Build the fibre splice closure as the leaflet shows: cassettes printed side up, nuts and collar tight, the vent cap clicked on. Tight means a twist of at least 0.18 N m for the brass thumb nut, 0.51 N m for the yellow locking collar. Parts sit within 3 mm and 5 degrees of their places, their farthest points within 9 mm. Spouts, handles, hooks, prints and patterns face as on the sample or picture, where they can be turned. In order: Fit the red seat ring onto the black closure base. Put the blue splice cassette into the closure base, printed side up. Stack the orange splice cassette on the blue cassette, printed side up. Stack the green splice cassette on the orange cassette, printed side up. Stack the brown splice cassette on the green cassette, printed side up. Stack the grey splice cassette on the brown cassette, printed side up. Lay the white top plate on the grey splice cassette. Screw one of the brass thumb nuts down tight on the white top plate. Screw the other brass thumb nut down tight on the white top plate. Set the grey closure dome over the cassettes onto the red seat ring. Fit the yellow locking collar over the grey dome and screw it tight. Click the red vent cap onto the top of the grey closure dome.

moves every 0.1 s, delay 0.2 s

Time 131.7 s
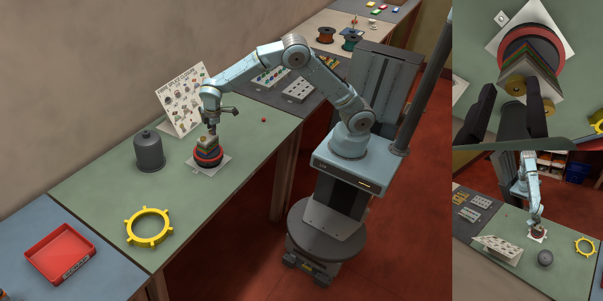C541 R489725531501600500542500409038e560636531

R500456499502544489500
R496460498500550487500
R486470497497553487500
R478481496495553488509
R469491496492553489500
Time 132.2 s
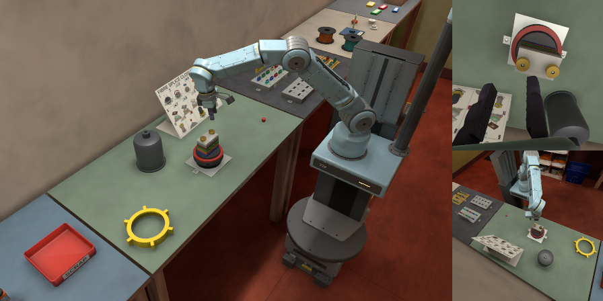C541 R488705530517598495473499404038e560636527

R464497496490552490500
R461501497489550493500
R460503497489548495500
R459505497488546498500
R458507497488544500500
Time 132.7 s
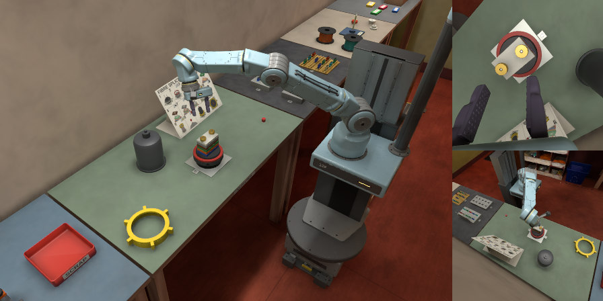C541 R470701528513592463406500467047e545655534

R456507498488545502500
R452508499489547504500
R451508501489549506500
R452508501490547508500
R454508503492546509500
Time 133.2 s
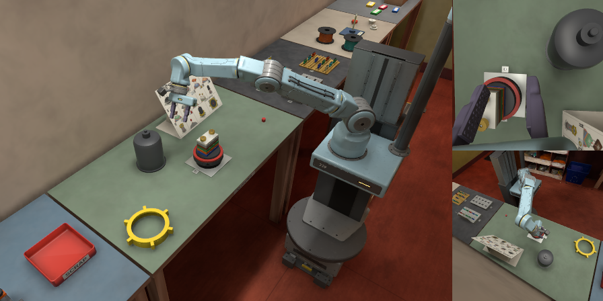C541 R445705527467580450417500555047e541663535

R458508504494542509500
R463507504496537509500
R468506505497533509500
R474505504499527508500
R481503503500520506500
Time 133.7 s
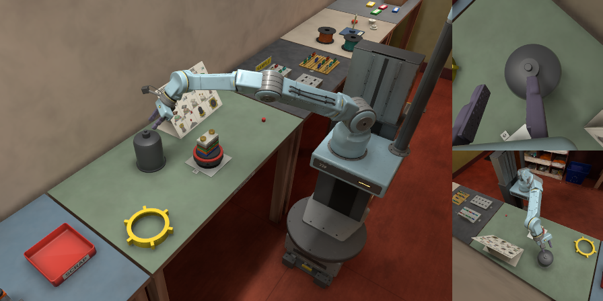C541 R424708529430569481475500597047e540669523

R489501501500511504500
hold
hold
R500505502
R499511503
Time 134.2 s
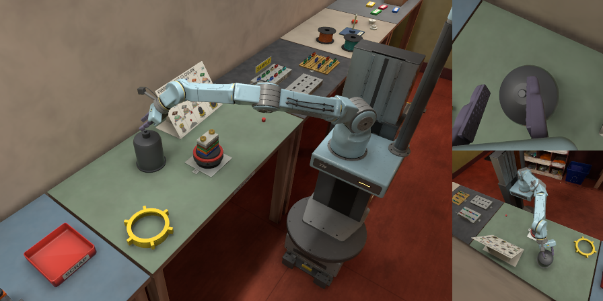C541 R419709529424564495493500600047e538675519

R499519504
R499523503
R499522501
R500518500
R500512499
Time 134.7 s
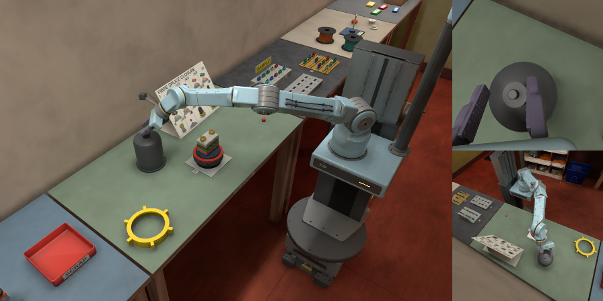C541 R418717530423564495493500600047e537677519

R500507497500500500460
R500504497500500500460
R501502498500500500460
R500500499500500500460
hold
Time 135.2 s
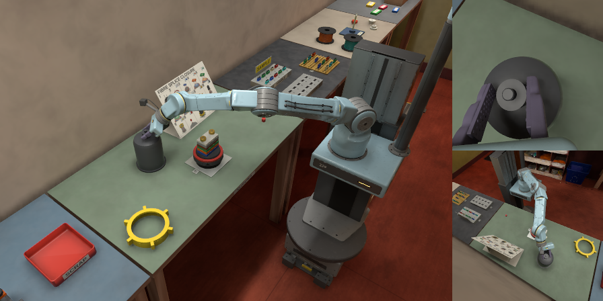C541 R418722529423564495493500600033e537679519

hold
hold
hold
hold
R500493500500499500500
R501484500500497500500
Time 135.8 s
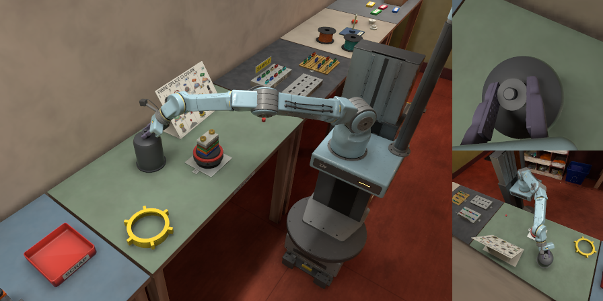C541 R418722529423564495493500600030e537679518

R502468499499494500500
R505455499499490500500
R510449499500488500500
R516447499500486500500
R525450498500484500500
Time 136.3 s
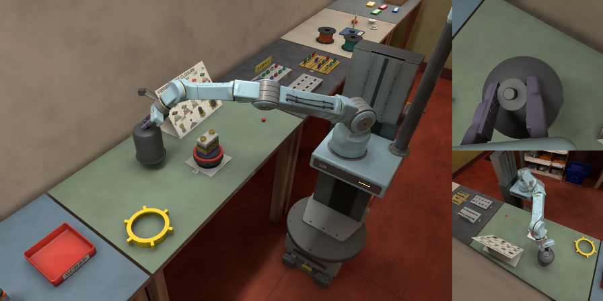C541 R420705529425564485480500598030e539670523

R533454500500483500500
R541462500499483500500
R548471500499483500500e532452504
R553480500500484499500e535453503
R556487499500485499500e537456506
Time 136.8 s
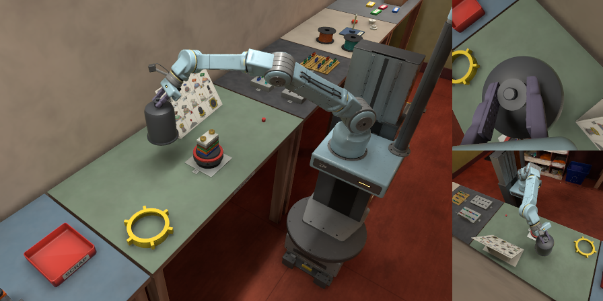C541 R436684529432564465454500589030e548651527

R557492501500485499500
R557495501499484499500
R554499500499484499500
R548504500500485500500
R533509500500489500500
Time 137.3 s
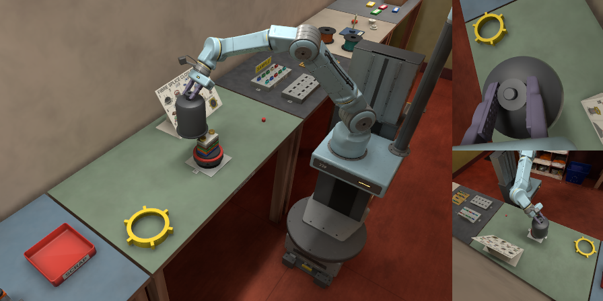C541 R469678528447564445428500570030e571626532

R517511500500493499500
R506509500500496499500
hold
hold
hold
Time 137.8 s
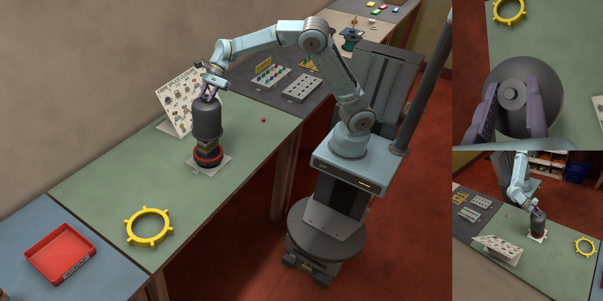C541 R478682528454564439420500560030e575623535

R500505501
R500510500
R499515500
R500517500
R500521501
R500524501
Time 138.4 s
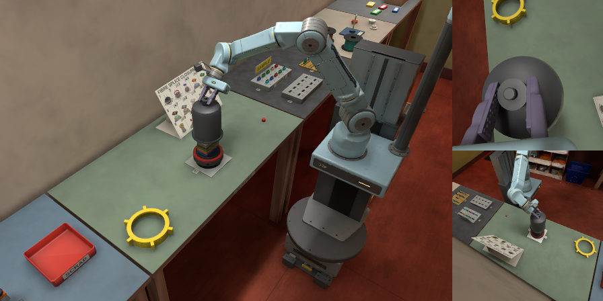C541 R478686528454564439420500560030e573624535

R500528500
R501529500
R501525500
R501516500
R501507500
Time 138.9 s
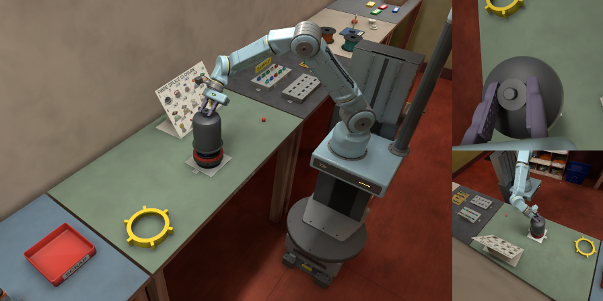C541 R478701528454564439420500560030e568628536

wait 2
R500499500
hold
R500501500
R500503500
R500505500
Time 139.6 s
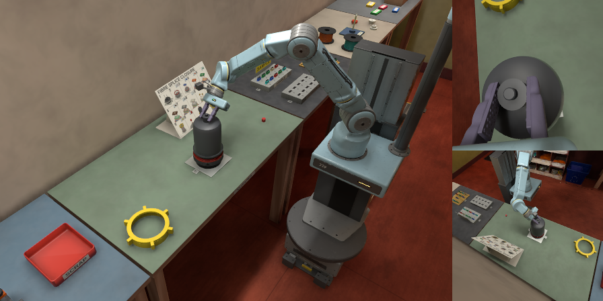C541 R478704528454564439420500560030e567629536

R500505500
R501505500
R501505500
R500505500
R500504500
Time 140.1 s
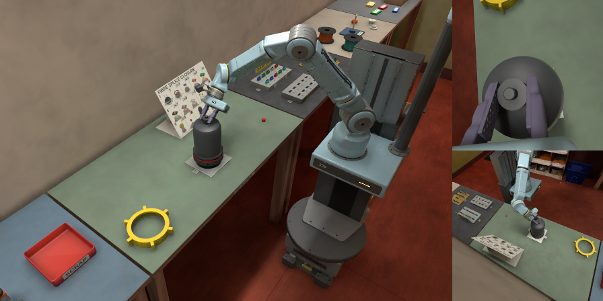C541 R478707528454564439420500560030e566630536

hold
R500499500
hold
hold
hold
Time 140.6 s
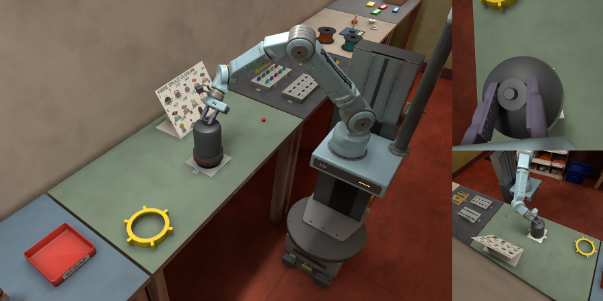C541 R478708528454564439420500560030e565630536

hold
hold
R500500501500500500516
hold
hold
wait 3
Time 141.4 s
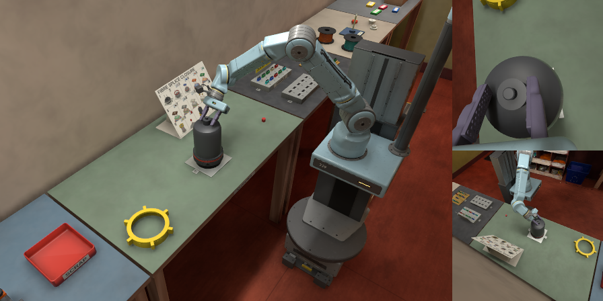C541 R478708528454564439420500560047e565630536

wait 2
R501495503
R502488507
R505474510
R505464508
R499465494499501501500
R490476476
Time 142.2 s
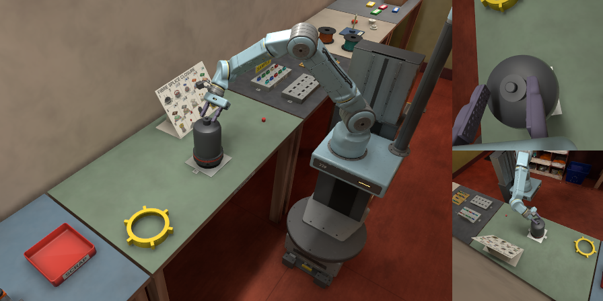C541 R479702531454564439420500560047e568628537

R483496461499501501500
R480510454499501501500
R479520453499501501500
R480522454499501501485
R480524454499501501500
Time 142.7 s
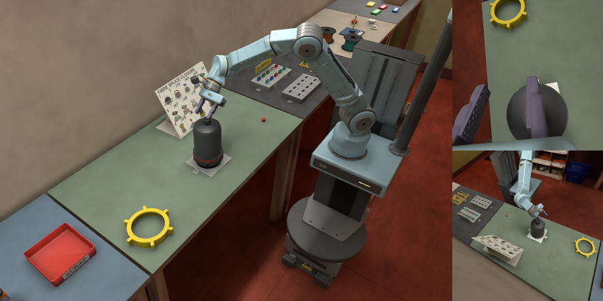C541 R473694517452563439421500562047e569627530

R480524454499501501500
R480524454499501501500
R480524454499501501500
R480525455499501501500
R480525456499502501500
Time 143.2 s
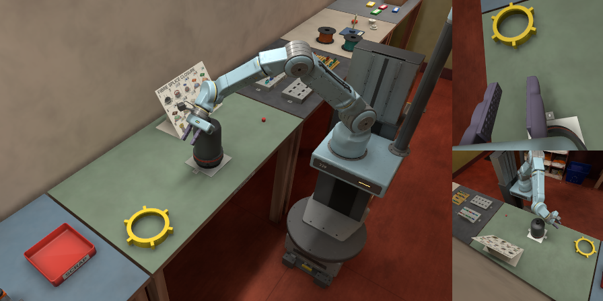C541 R461708490450561438422500563032e558641515

R480527456
R481529457499501501500
R482533460499501501500
R484535463499501501500
R486538470499501501500
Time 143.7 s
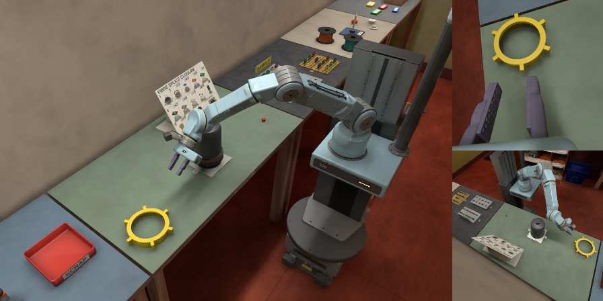C541 R452721468448559439424500565032e551655505

R490539478499501501500
R494531489499501501500
R497520496
R499509501
hold
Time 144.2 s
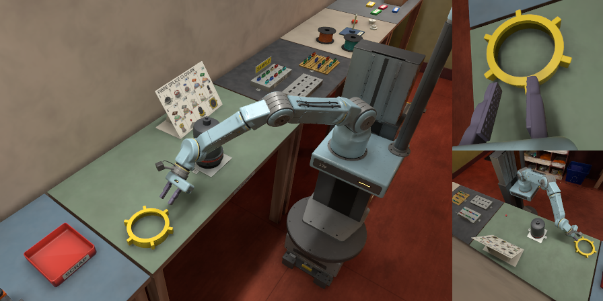C541 R445739454447558438425500566032e545674499

hold
hold
R500507500
R500514500
R499521500
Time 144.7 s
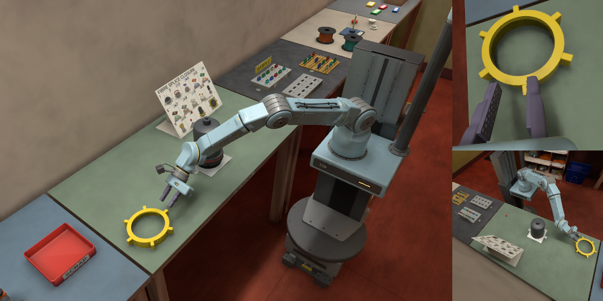C541 R445742454446558438425500566032e544675499

R499522500
R500522500
R501519500
R502515499
R502510498500499500468
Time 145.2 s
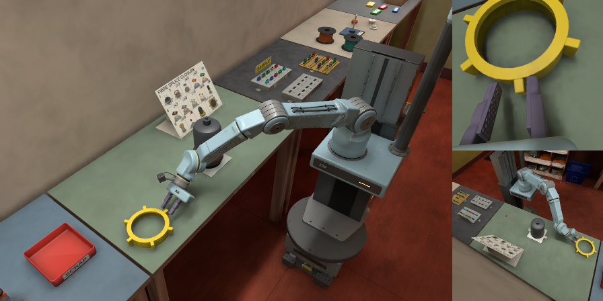C541 R445754454446558438425500566032e541683499

R502505498
hold
R501500499
hold
hold
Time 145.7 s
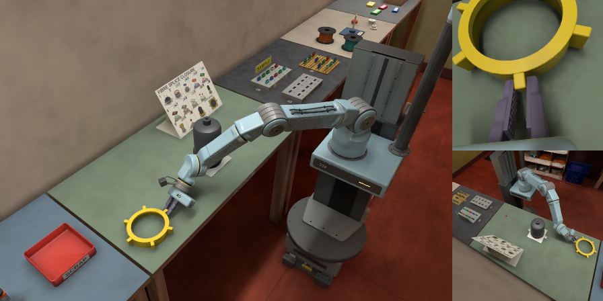C541 R446757453447558438424500565011e541685499

hold
R500500500
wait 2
R500493500
R501485501
R503470502
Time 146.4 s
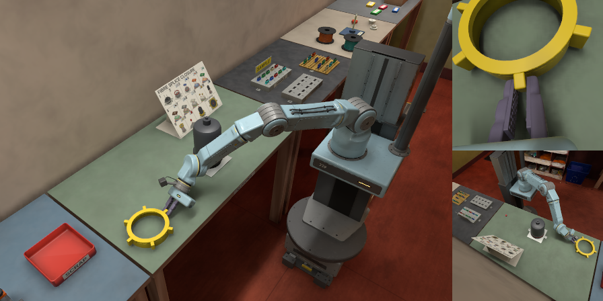C541 R446757453447558438424500565011e541685499

R506459505499500501500
R511453510
R517453516e517453506
R522456521499499500500
R527460524
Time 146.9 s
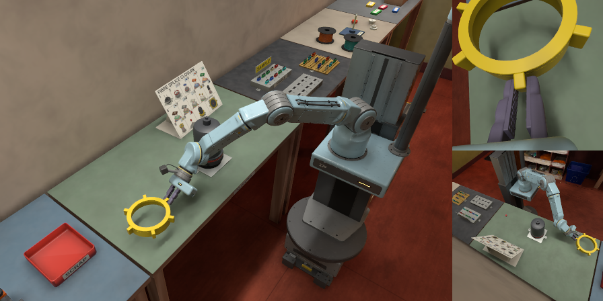C541 R450738457447558438424500565011e547665501

R530466528
R534470531
R534474533500499500500
R533476535
R532476536
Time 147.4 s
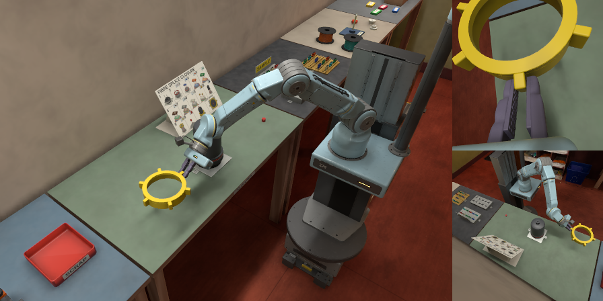C541 R466719471448558437423500564011e560641510

R530476538
R527476540499499501500
R524476542
R520475545
R517476546
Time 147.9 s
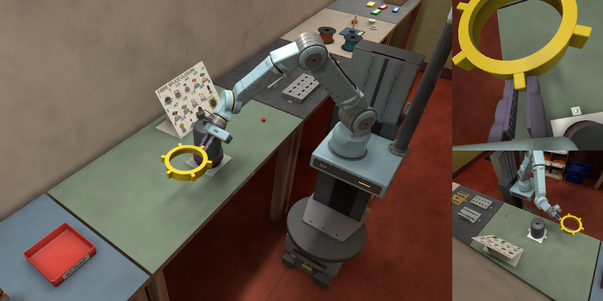C541 R481707489448558437422500563011e571628520

R513476548500500500500
R511476548500499500500
R507477549
R506478551
R505482552499500500500
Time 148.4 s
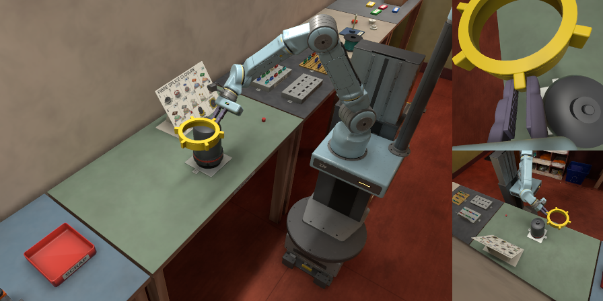C541 R490693516449558436421500562011e582618534

R505488550499499500500
R504503545
R504516536
R503519521
R501515507
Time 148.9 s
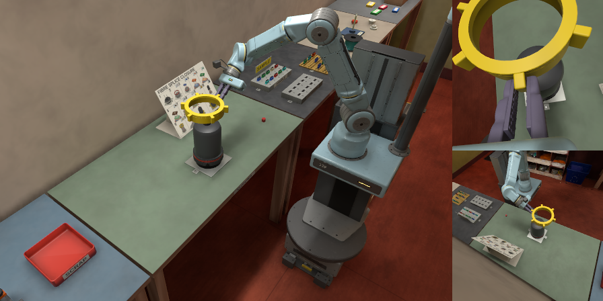C541 R493689541450558435421500561011e581619544

R500508500
hold
R500500500499499501500
hold
hold
